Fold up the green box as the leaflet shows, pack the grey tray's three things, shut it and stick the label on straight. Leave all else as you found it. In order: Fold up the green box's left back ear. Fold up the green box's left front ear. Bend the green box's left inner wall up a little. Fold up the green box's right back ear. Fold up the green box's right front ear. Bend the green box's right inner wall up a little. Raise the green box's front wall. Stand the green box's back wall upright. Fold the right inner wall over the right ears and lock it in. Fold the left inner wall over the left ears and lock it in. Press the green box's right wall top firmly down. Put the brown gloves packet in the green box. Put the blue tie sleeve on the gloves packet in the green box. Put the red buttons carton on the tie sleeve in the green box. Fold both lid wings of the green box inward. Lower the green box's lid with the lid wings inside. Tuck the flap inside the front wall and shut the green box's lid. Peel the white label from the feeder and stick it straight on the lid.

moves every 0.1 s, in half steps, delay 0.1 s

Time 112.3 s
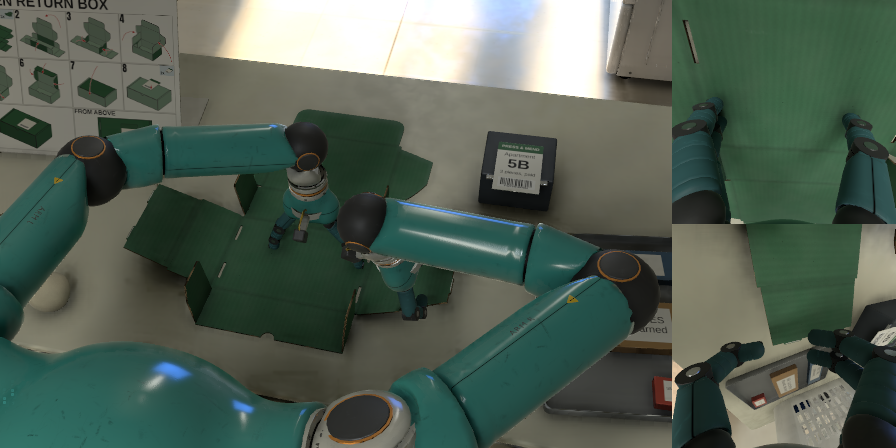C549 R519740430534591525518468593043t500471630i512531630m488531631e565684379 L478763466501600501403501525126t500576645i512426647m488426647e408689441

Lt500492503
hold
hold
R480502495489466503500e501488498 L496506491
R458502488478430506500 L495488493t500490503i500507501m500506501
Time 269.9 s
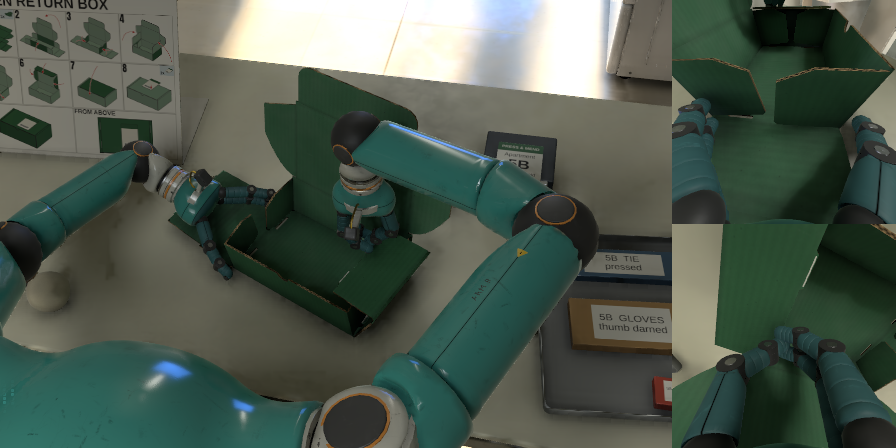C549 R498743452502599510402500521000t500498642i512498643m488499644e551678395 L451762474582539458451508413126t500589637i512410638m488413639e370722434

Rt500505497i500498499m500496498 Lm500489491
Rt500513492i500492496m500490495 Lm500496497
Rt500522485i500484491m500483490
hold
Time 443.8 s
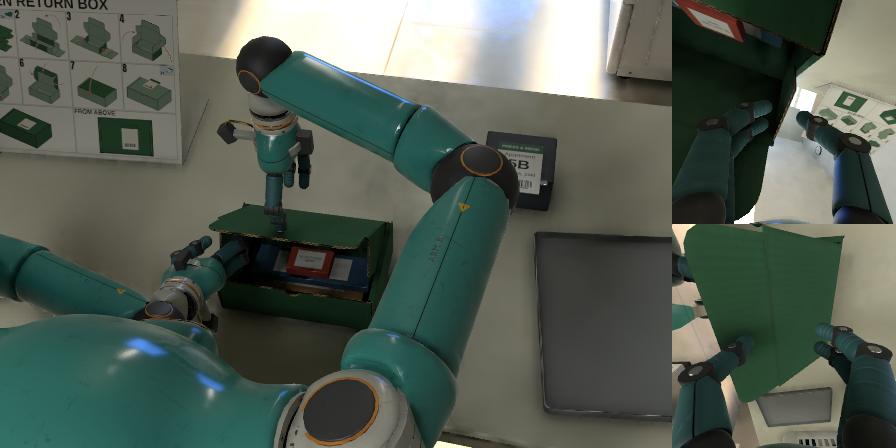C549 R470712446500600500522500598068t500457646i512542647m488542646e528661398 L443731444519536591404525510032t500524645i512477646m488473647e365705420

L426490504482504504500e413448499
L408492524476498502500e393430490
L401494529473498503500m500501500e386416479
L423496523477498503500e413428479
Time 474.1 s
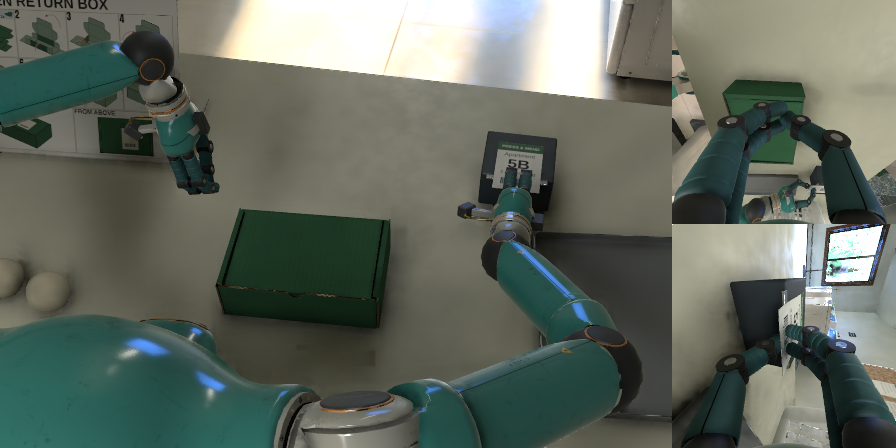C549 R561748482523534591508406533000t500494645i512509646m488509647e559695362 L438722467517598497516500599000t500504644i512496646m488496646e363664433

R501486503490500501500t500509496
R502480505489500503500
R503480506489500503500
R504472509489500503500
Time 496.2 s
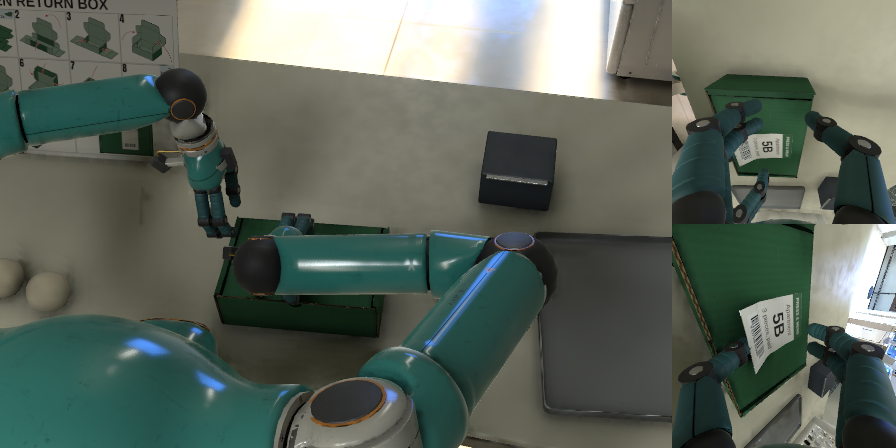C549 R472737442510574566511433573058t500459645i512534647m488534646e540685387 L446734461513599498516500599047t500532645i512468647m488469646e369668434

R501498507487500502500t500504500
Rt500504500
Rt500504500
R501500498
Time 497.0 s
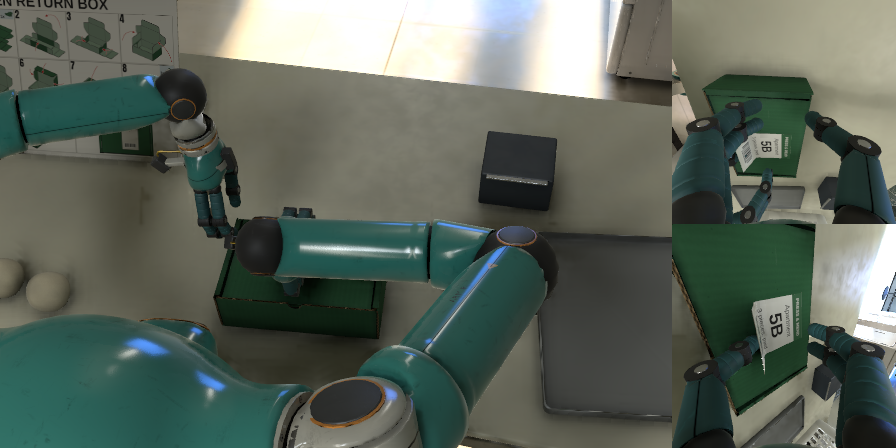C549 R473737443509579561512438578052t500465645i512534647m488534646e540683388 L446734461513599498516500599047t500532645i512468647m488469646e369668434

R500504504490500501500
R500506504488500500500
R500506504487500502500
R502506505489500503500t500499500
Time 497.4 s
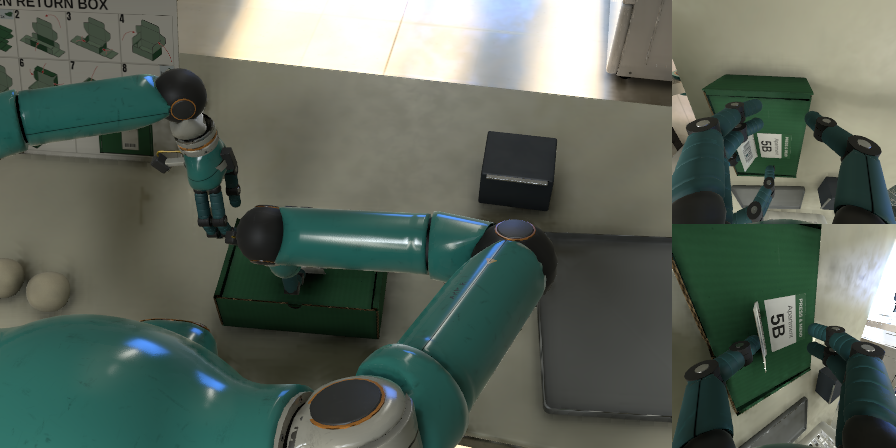C549 R473738444508583555512444582050t500467645i512534647m488534646e539682389 L446733461513599498516500599047t500532645i512468647m488469646e369668434

R502508505490500501500t500498501
R502510505490500501500t500497501
R502510505490500501500t500496501
R502508505493500501500t500495501
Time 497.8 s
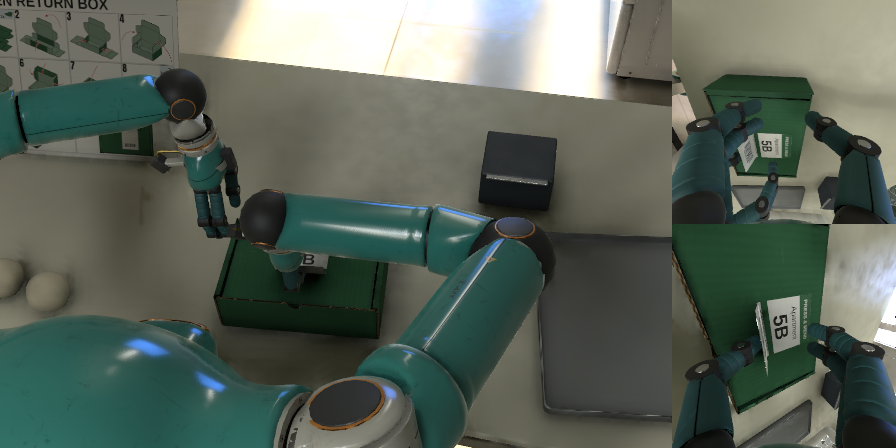C549 R473739444507587548513451586049t500468645i512534647m488534646e539681389 L446733461513599498516500599047t500532645i512468647m488469646e369668434

Rt500494501 L500500500
Rt500494502 L500500500
hold
R500500500
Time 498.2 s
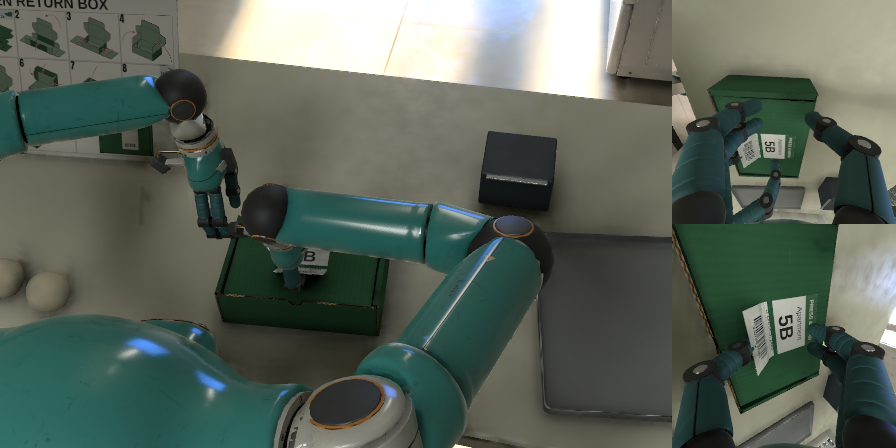C549 R473740445507589546513454588055t500462646i512534647m488534646e539681390 L446734461513599498516500599047t500532645i512468647m488469646e369669434

hold
Rt500501500
R500500496t500501499
R499500493497500501500t500502499
R499500490
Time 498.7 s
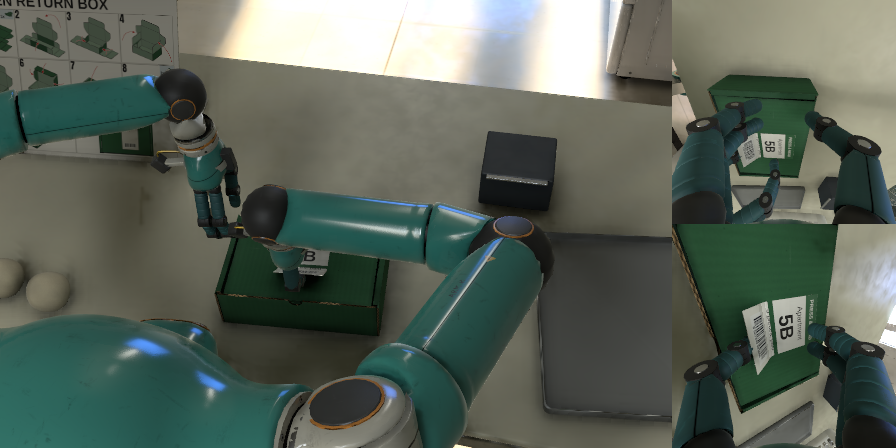C549 R473739444507588546513453587055t500462646i512534647m488534646e539681390 L446734461513599498516500599047t500532645i512468647m488469646e369668434

R499498490497500501500
R499498490496500500500t500501500
R499500490
R498500495
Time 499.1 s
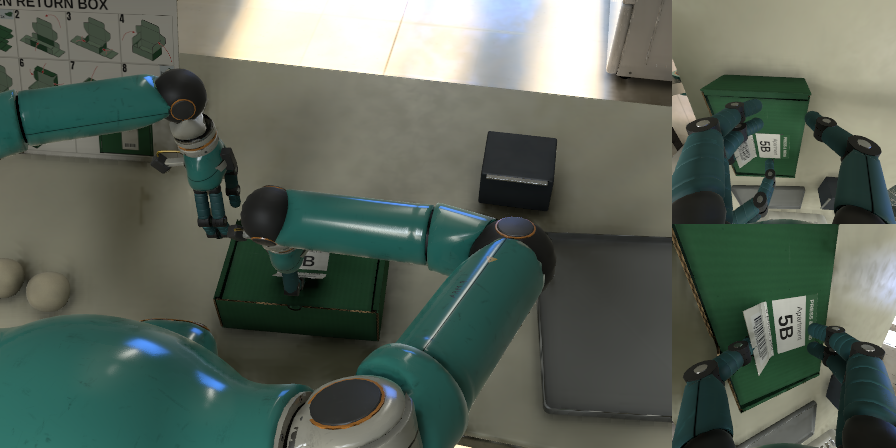C549 R473739442506590544513456589053t500464646i512534647m488534646e539681390 L446734461513599498516500599047t500532645i512468647m488469646e369668434

Rt500501499
hold
hold
R501500503492500502500
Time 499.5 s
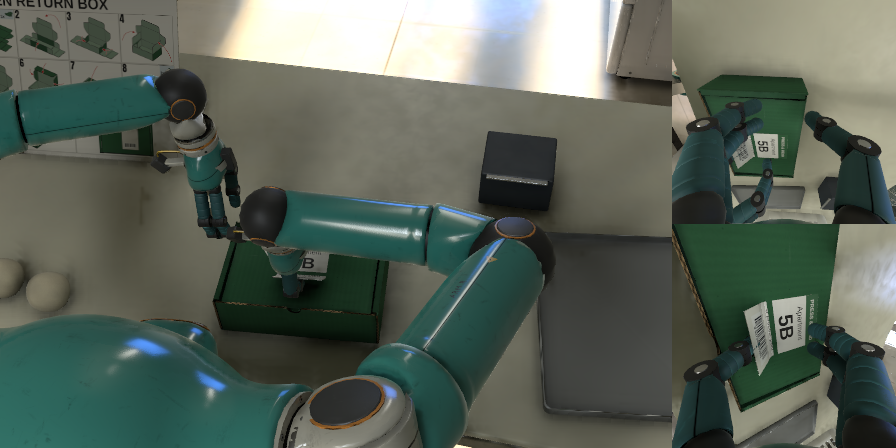C549 R472739441507590544513456589052t500465645i512534647m488534646e539681389 L446734461513599498516500599047t500532645i512468647m488469646e369668434

R502500505483500502500
R501500507480500503500
R501500507480500503500t500500501
R501500507482500504500
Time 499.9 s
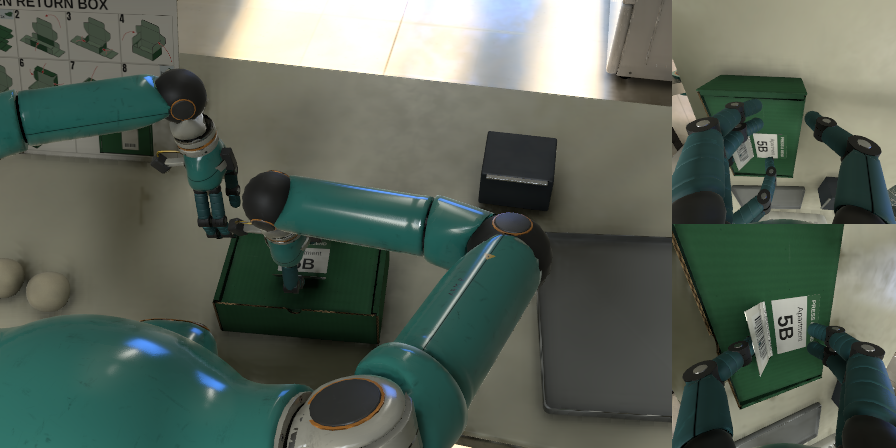C549 R473740442505594534514465593052t500465645i512534647m488534646e538680391 L446734461513599498516500599047t500532645i512468647m488469646e369668434

R502500505482500504500
R502502505480502503500
R501502507480502503500
R501502507482500504500
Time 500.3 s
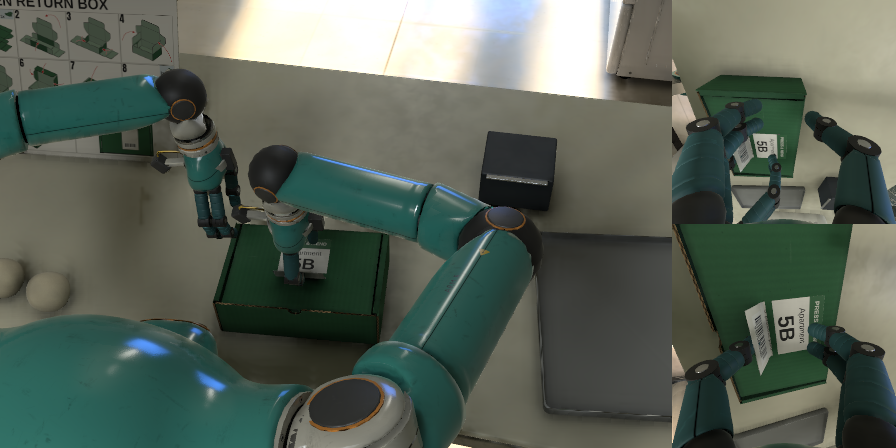C549 R473740443503598520515480597052t500465646i512534647m488534646e535679392 L446734461513599498516500599047t500532645i512468647m488469646e369668434

R501502507482500504500
R501502507480500503500
R501502507481500501500t500499500
R502502505483500502500
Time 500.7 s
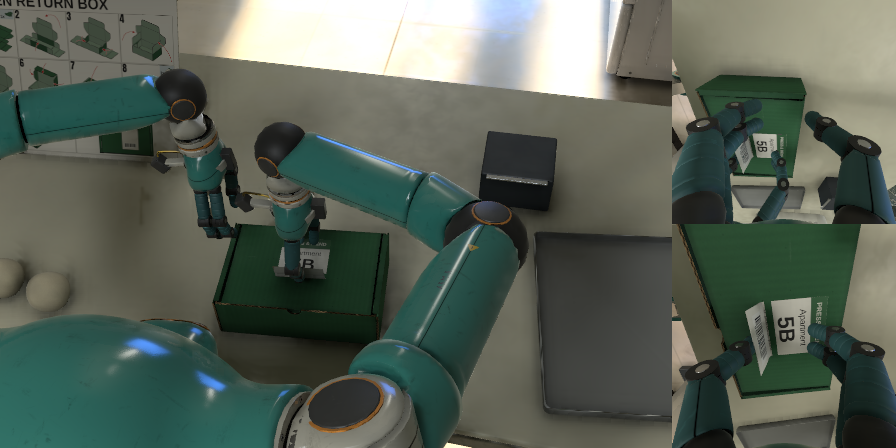C549 R473740444500600505515495599052t500465646i512534647m488534646e531679394 L446734461513599498516500599047t500532645i512468647m488469646e369668434

R502504505482500504500
R503504506482500504500
R501502507485500503500t500500499e477492512
R502502505486500501500
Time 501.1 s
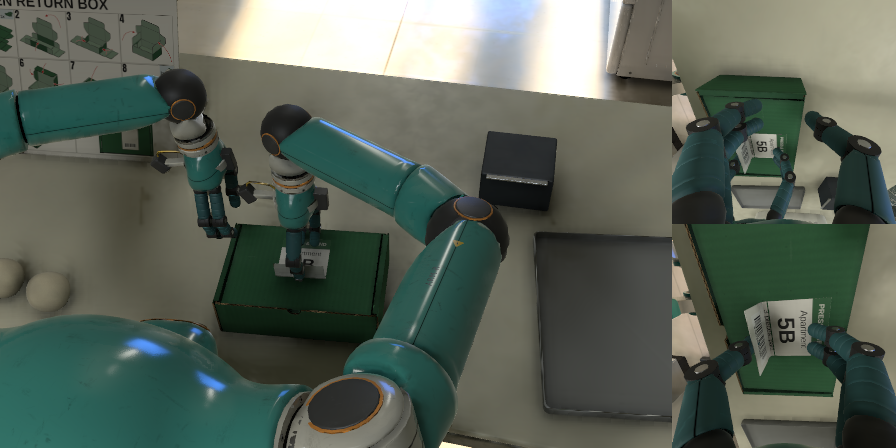C549 R473741445498600491515509599053t500464646i512534647m488534646e527679397 L446734461513599498516500599047t500532645i512468647m488469646e369668434

R501502503487500502500
R503504504488500500500
R502502505488500500500
R501502503
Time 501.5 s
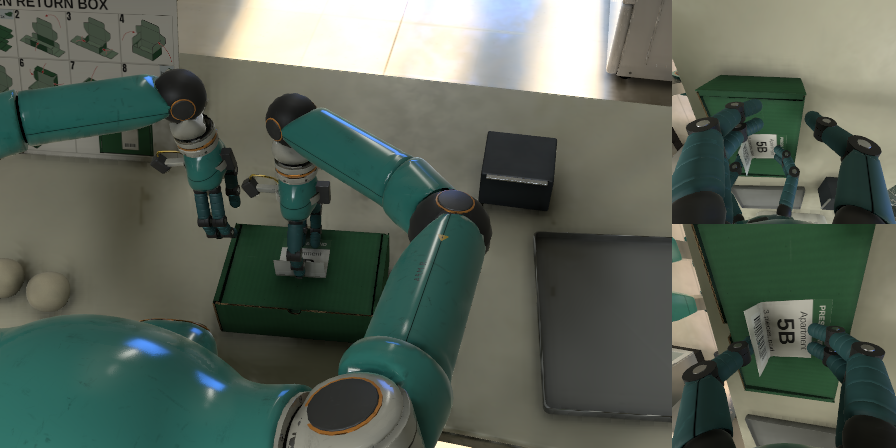C549 R473742446497598481514519597053t500464645i512534647m488534646e522678399 L446734461513599498516500599047t500532645i512468647m488469646e369668434

R500504500i500501500
Rt500501500
R500506500i500502500
Rt500501501
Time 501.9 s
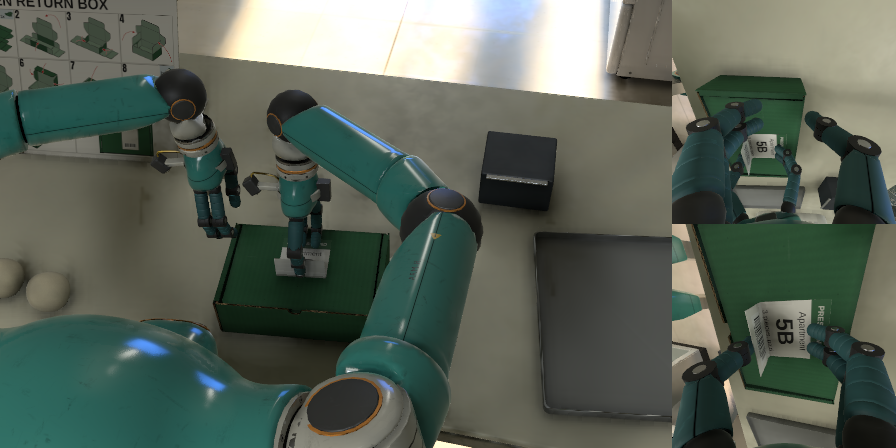C549 R473742446497598478514522596052t500464645i512533646m488534646e520678399 L446734461513599498516500599047t500532645i512468647m488469646e369668434

Ri500503501m500502501
R499506497
Ri500504501
Ri500504501
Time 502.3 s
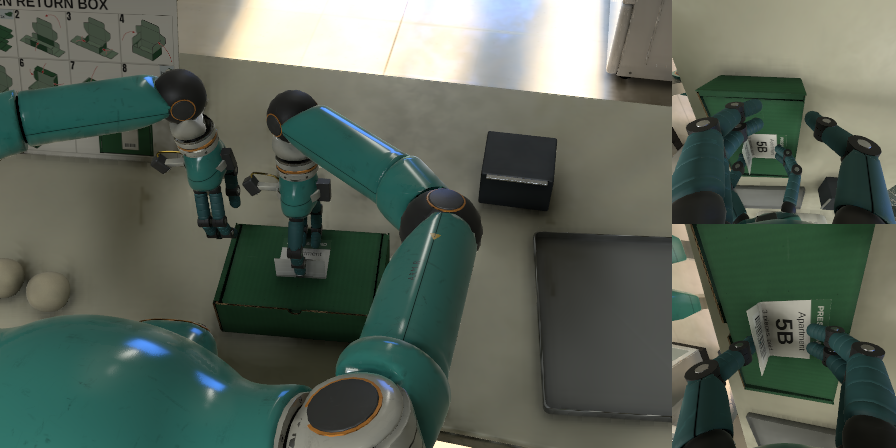C549 R473742446497598479514522597051t500465646i512533646m488533646e520678399 L446734461513599498516500599047t500532645i512468647m488469646e369668434

Ri500504501m500502501
R500508500t500496500i500508501m500506501
R499508497t500495500i500510501m500507501
R498508495t500495500i500511501m500509501
R498508495t500496500i500511501
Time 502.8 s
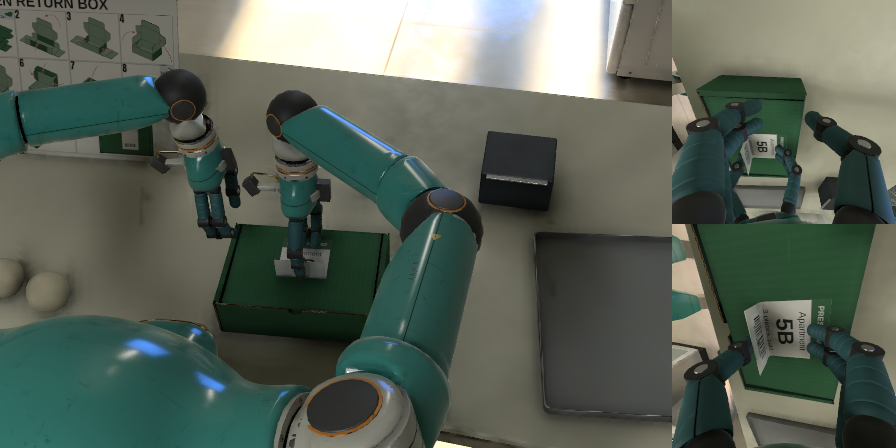C549 R473742446497598479514521597054t500462646i512534646m488534646e520678399 L446734460513599498516500599047t500532645i512468647m488469646e369668434

R500508496t500495499i500513501m500510501
R500508496t500496499i500515500m500513500
R500508496i500516500m500513500
R500508496t500499500i500515500m500512500
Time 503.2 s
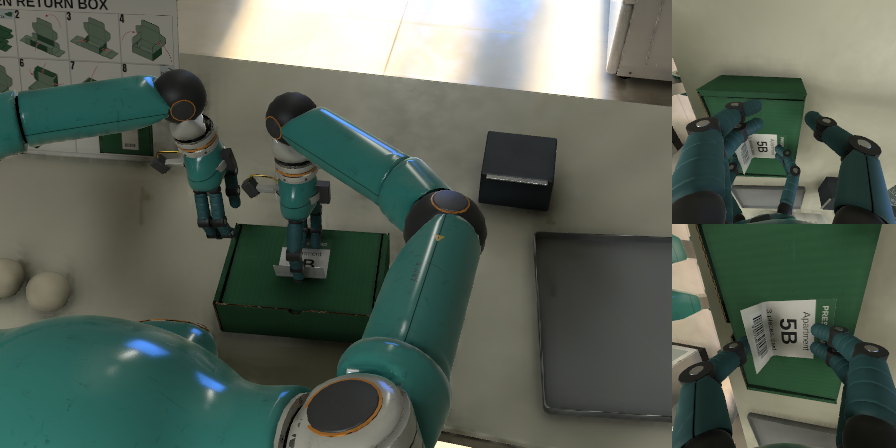C549 R473742445497598479514521597064t500457645i512538646m488539646e521679399 L446734460513599498516500599047t500532645i512468647m488469646e369668434

Rt500497500i500516500m500514500
R501510498t500496501i500517500m500514500
R500510496t500497500i500517499m500514499
R502510497i500515499
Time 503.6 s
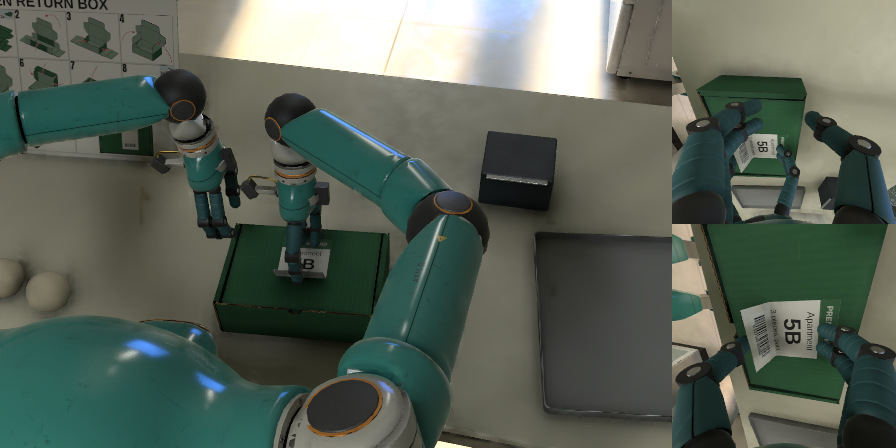C549 R473741444497598479514521597074t500454645i512545646m488546646e522679398 L446733460513599498516500599047t500532645i512468647m488469646e369668434

R501510498m500510500
Ri500511500m500507500
hold
Rt500503500i500499501m500498501
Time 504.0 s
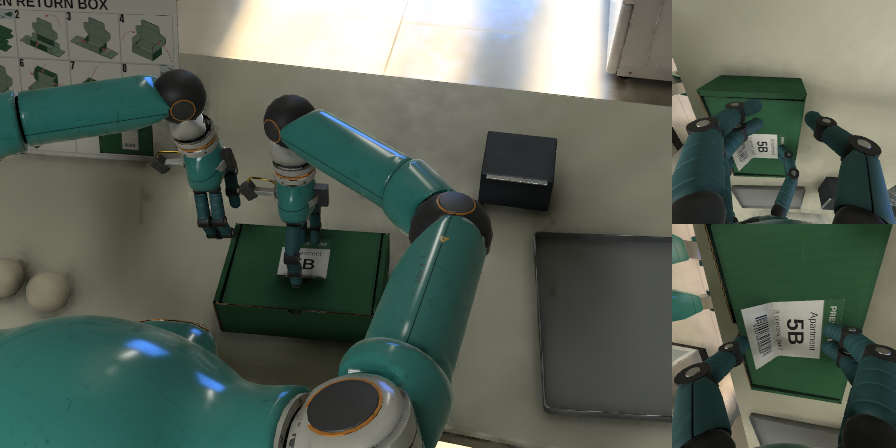C549 R473741443497598479514521597081t500453645i512551646m488551646e523679398 L446734460513599498516500599047t500532645i512468647m488469646e369668434

Rt500510500i500491501m500491501
R503512499t500513499i500488500m500489500
R501510494t500506500i500492500m500492500
R500510491t500494500i500500501m500500501
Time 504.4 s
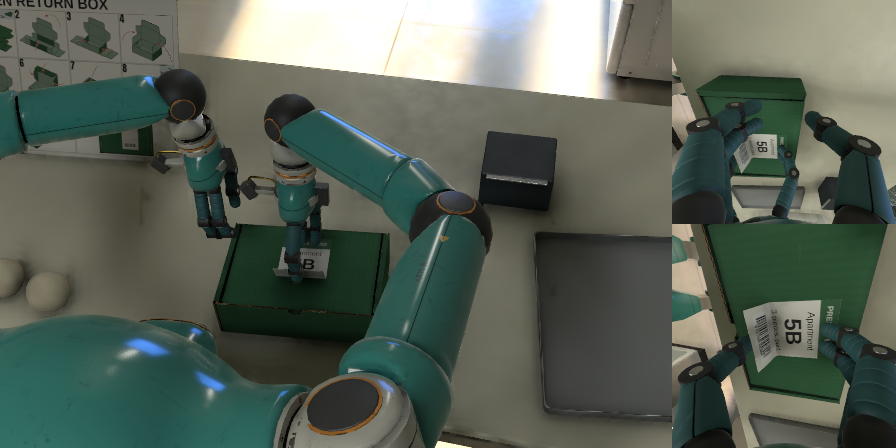C549 R473741444497598480514520597069t500461645i512546646m488547646e523679398 L446734461513599498516500599047t500532645i512468647m488469646e369668434

R500506491t500486501i500507501m500506501
R500506491t500493500i500502500m500500501
R500508491t500490500i500509500m500508500
Rt500492500i500512500m500510500
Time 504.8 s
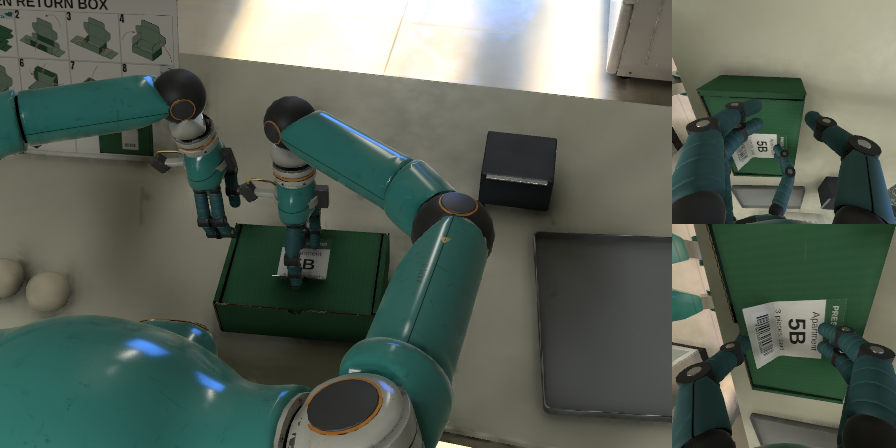C549 R473741443497598479514521597076t500453646i512545647m488546647e523679398 L446733461513599498516500599047t500532645i512468647m488469646e369668434

R499508493t500492500i500513500m500511500
R501508494i500513499m500511499
Ri500512499m500510499
Ri500511499m500509499
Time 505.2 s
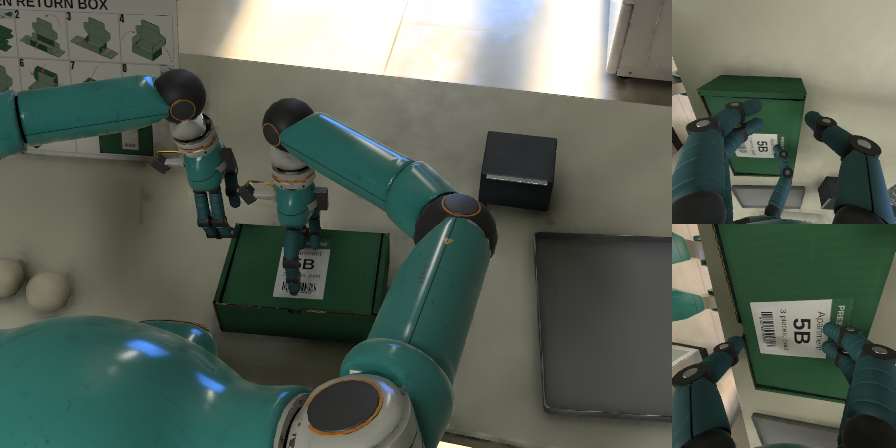C549 R472741441497598479514521597089t500445646i512551647m488552647e524679398 L446733460513599498516500599047t500532645i512468647m488469646e369668434

R502510501i500511499
hold
L501502498501500498500
L510512478499500493500
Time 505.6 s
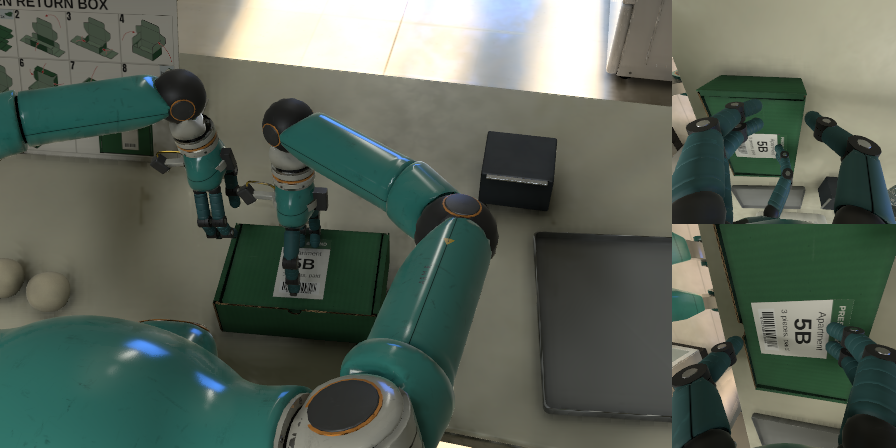C549 R472741441497598479514521597093t500445646i512554647m488556646e524679398 L446733460514599498516500599047t500532645i512468647m488469646e369668434

L517524457497500485500
Rm500504500 L520530449496500482500
R502508501 L519528453497500485500
Rm500503500 L513528468499500490500
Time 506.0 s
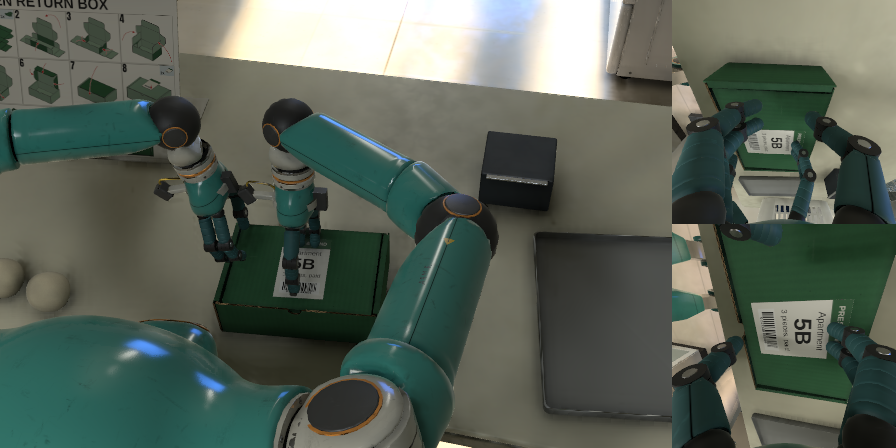C549 R472741441497598480514521597094t500445646i512555647m488556646e524679398 L450738451524597496516500599047t500532645i512468647m488469646e365673433

L506528485498500495500
Ri500506499m500502500 L502522497
R503506499m500501500 L502516501
hold
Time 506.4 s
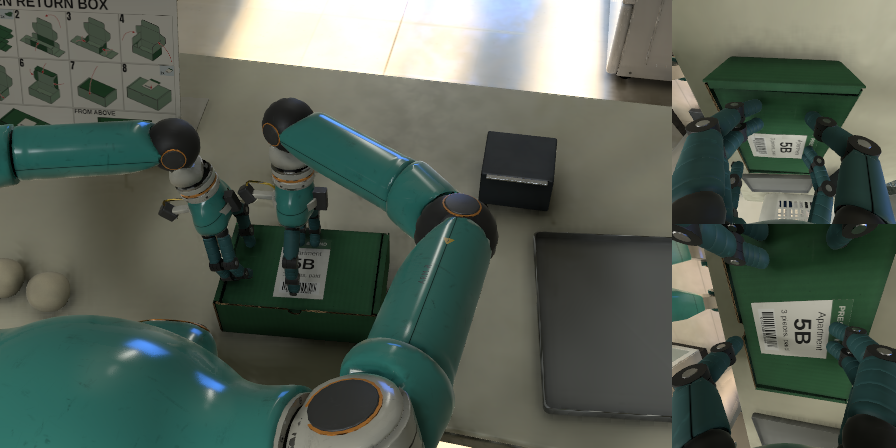C549 R472740441497598479514521597095t500445646i512557646m488557647e524679398 L451743448527596496516500599047t500532645i512468647m488469646e364677432

Ri500503500 Li500502500
Ri500501500m500499500
hold
R503508499i500500501m500498500
R500508488i500499501
R498508476i500498501m500498500
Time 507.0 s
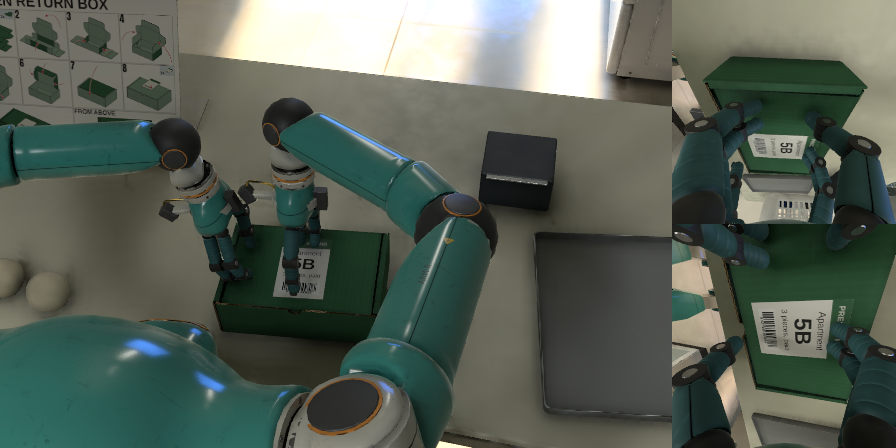C549 R472740441497598479514521597096t500445646i512558646m488557646e524679398 L451743448527596495516501599047t500532645i512468646m488469646e364677432

R496508470i500495501
R496510470497500501500i500492501 Li500502501
R496510470i500491501m500499500
R495508468498500499500i500490501
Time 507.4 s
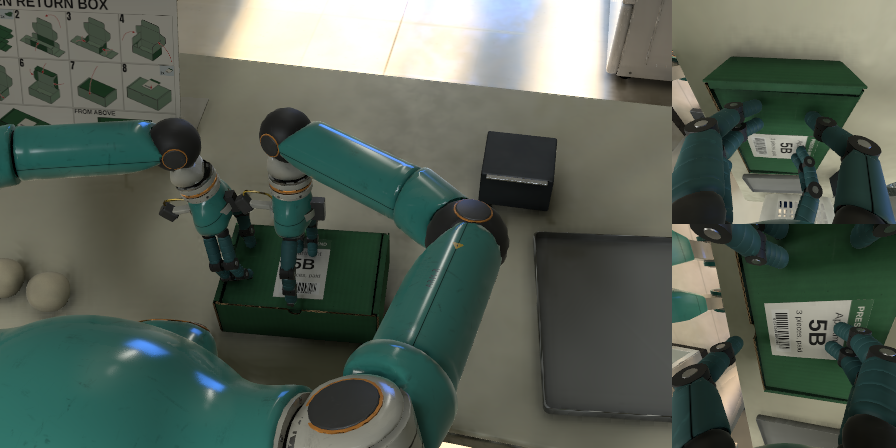C549 R471741436497598480514520597096t500445646i512561646m488555646e528680396 L451743448527596495516501599047t500532645i512468646m488469646e364677432

R495508468i500490501
R496508470i500491501 Li500503501
R495506472i500494501
R496506470497500501500i500501501
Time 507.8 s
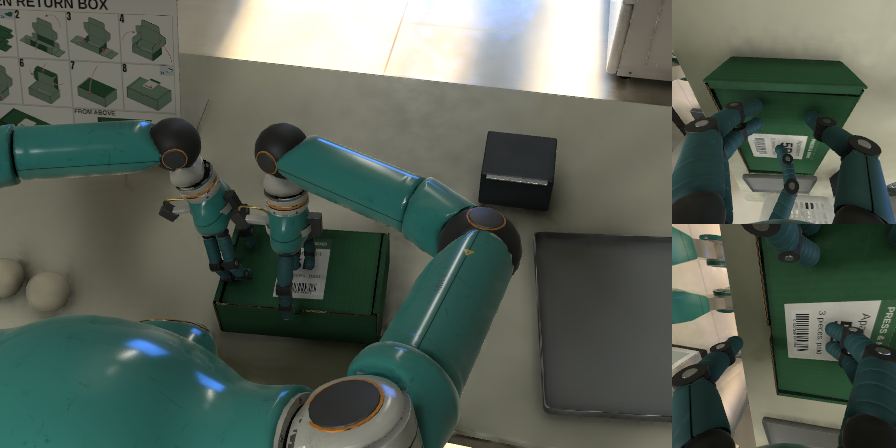C549 R470741430497598481514519597092t500445646i512551646m488556646e531681394 L451743448527596495516501599046t500532645i512468646m488469646e364677432

R496508470i500504500m500497501
R496508470e511500492
R496508470498500499500i500501500
R496508470498500499500
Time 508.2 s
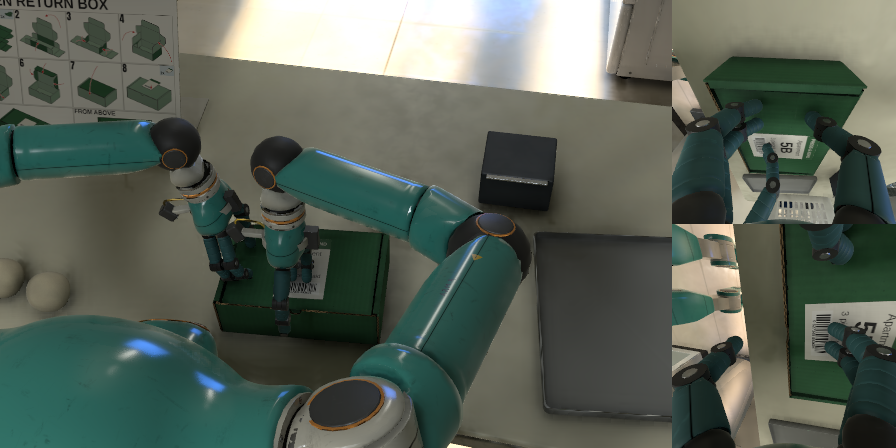C549 R469741424497598482514518597094t500445646i512557646m488554647e533682392 L451743448527596495516501599046t500532645i512468647m488469646e364677432

R497508480m500501500
R500506491i500496501
Ri500495501 Li500503500
Ri500494501
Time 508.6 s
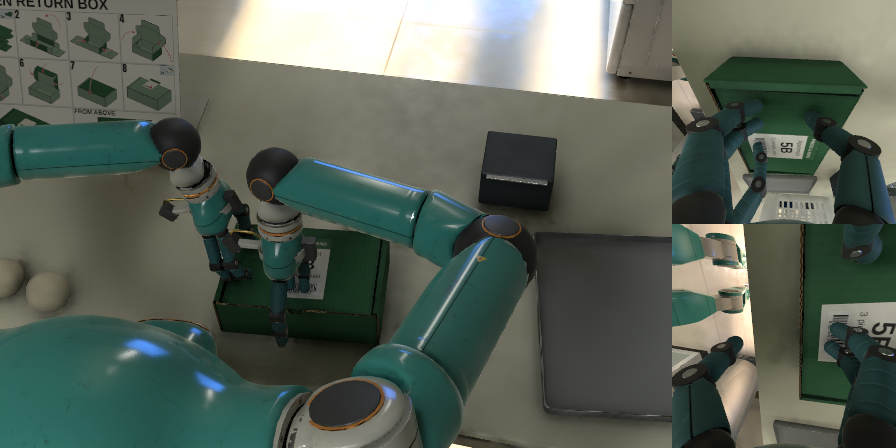C549 R469742420497598483514518597094t500445646i512558646m488555647e535682392 L451743448527596495516501599046t500532645i512469647m488469646e364677432

R502506501i500493501
R503506515
R506506531i500494501
R507506541
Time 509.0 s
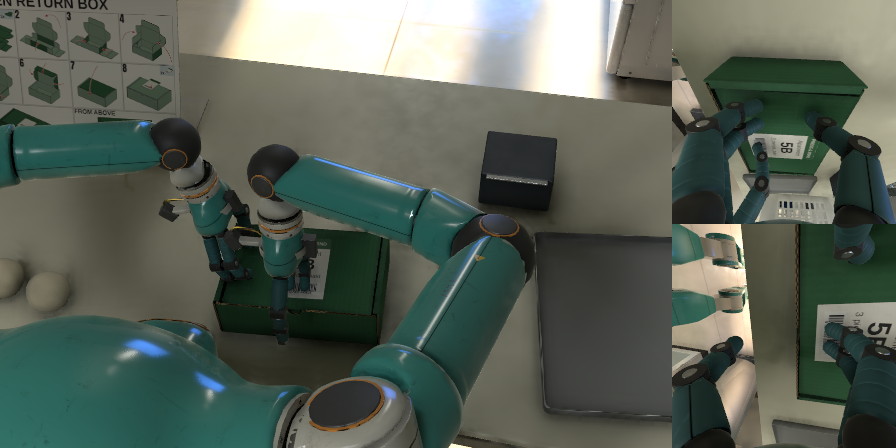C549 R469742422497598482514518597089t500445646i512551647m488552647e534682392 L451743448527596495516501599046t500532645i512469646m488469646e364677432

R506504542
R507506541i500503501m500505500
R508506539i500505500
R508506539i500506500m500506499
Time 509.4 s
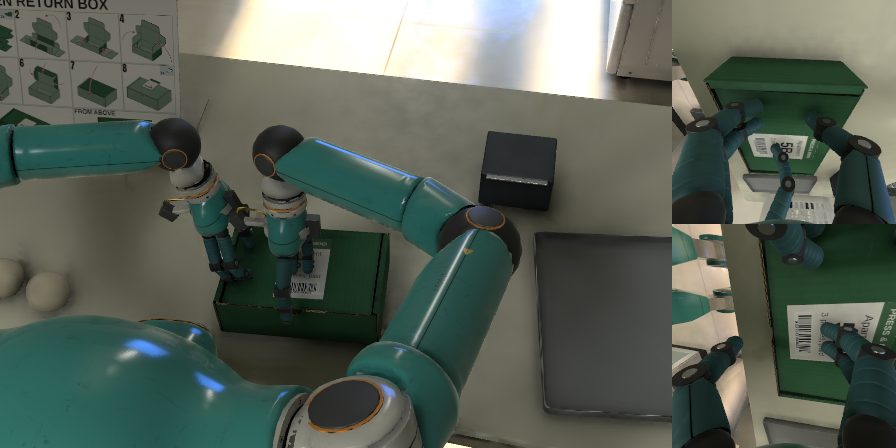C549 R470741431497598482514519597088t500445646i512547647m488551647e531681394 L451743448527596495516501599046t500532645i512469646m488469646e364677432

R508506539i500508499m500506499
R508506539i500509499m500507499
R507506536i500509499
R507506536i500509499
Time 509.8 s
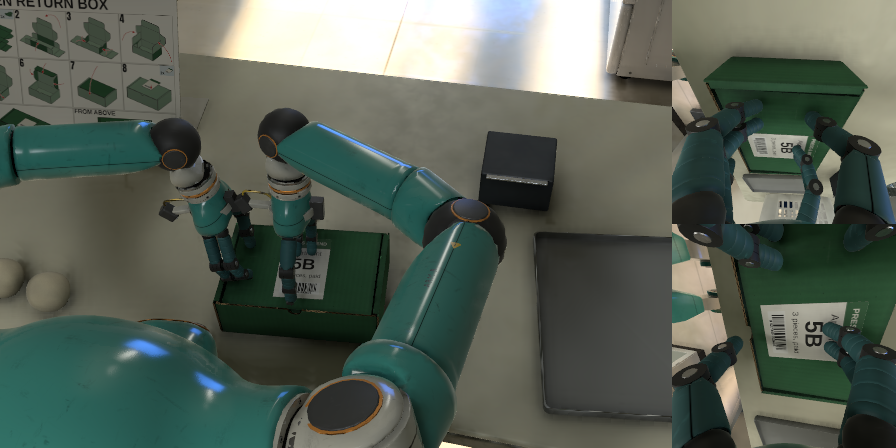C549 R471741439497598481514519597091t500445646i512550647m488554646e527680396 L451743448527596495516501599046t500532645i512469646m488469646e364677432

R507506536i500509500m500504500
R505506524i500508500
Ri500508500
Rm500501500
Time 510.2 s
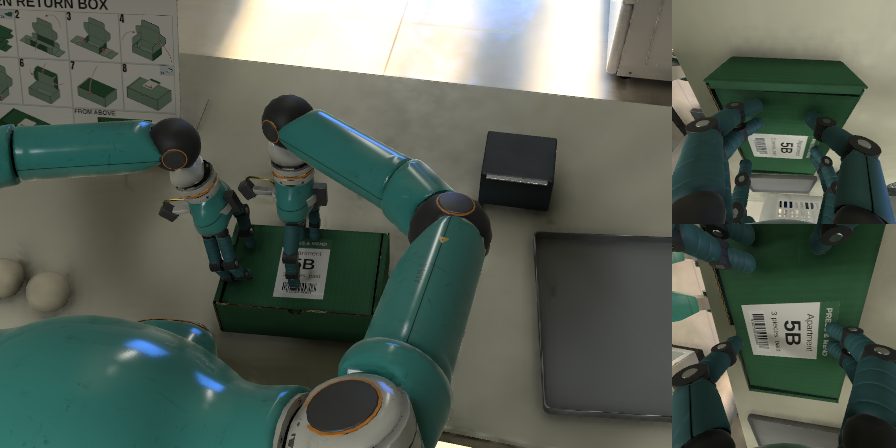C549 R472741444497598482514518597094t500445646i512554647m488558646e523679398 L451743448527596495516501599046t500532645i512469646m488469646e364677432

Rm500499500
R502504501m500497500 L501504503i500503501
R502482501i500507499 L501486503
R503458502t500495500i500512498m500503500 L498464503
R511442497500500500500t500493500i500505500m500505501 L493446501i500500499
R523444488503500499500i500501500 L484446496t500504500i500495499m500497500
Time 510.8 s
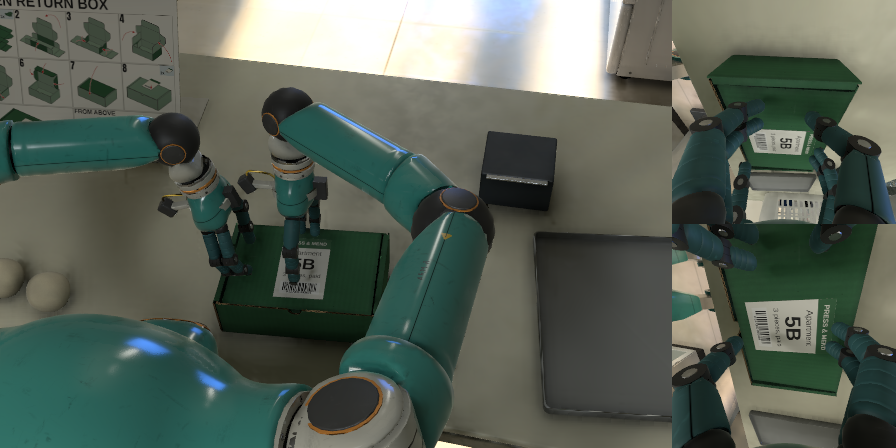C549 R473736445497598481514519597097t500444646i512561646m488556646e523677398 L451739448527596496516500599045t500532645i512471647m488469646e363675432

R546452480505502498500i500497501m500502500e556470481 L469454494t500512500i500486499m500488500e468466496
R566460473507500499500 L453458490t500519500i500479500m500481500
R579464466510500499500 L436460487t500516500i500482500
R583464462510500499500 L425460483
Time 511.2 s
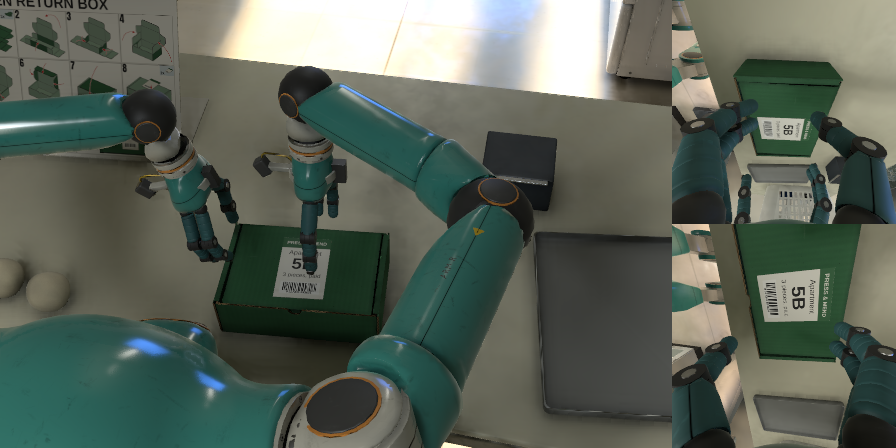C549 R482725441498599486515514598106t500438646i512562646m488560647e535670394 L444728447528596496516500599065t500542646i512460647m488459647e356668431

R586464461510500499500 L420462483
R588464462510500499500 L422462484
R588464462510500499500 L422460484m500499500
R580466465508500498500 L426464484
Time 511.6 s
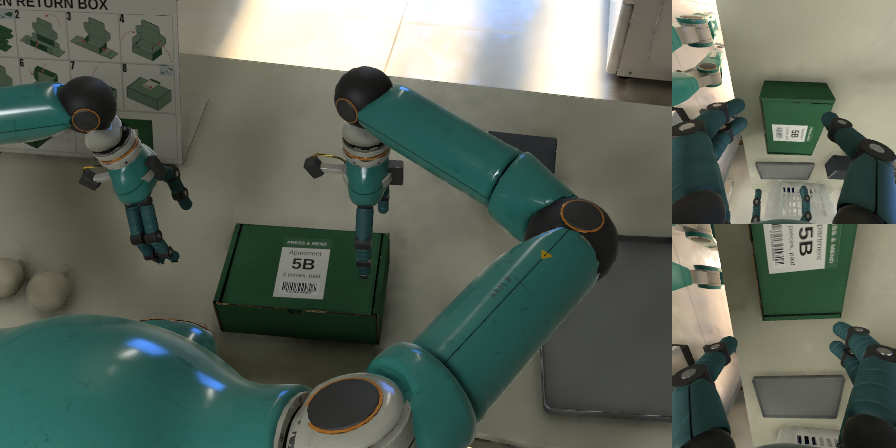C549 R501717433499600495515505599106t500438646i512561647m488560646e554666381 L427719443528596496515499599085t500551646i512449647m488450646e339661424

R549480477505500498500 L455480491
hold
L499502502
hold
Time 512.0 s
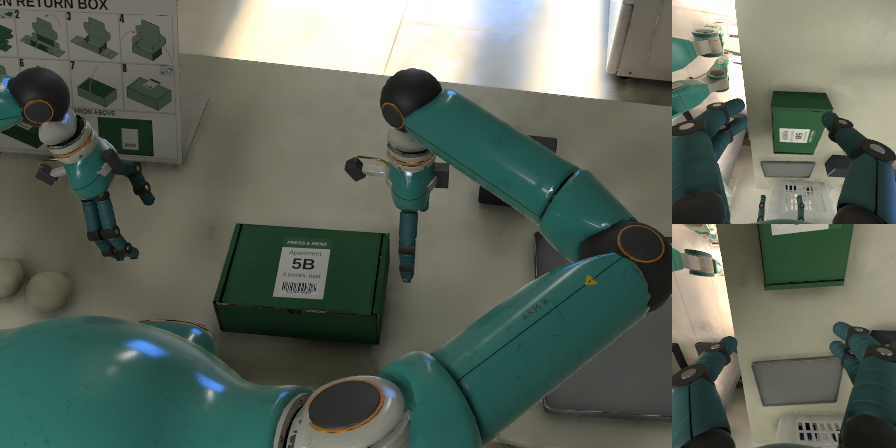C549 R513712428500600501515499599106t500438646i512561647m488560646e562663371 L417714440528596496516500599085t500552645i512449647m488449647e331656417

hold
hold
R500500500
hold
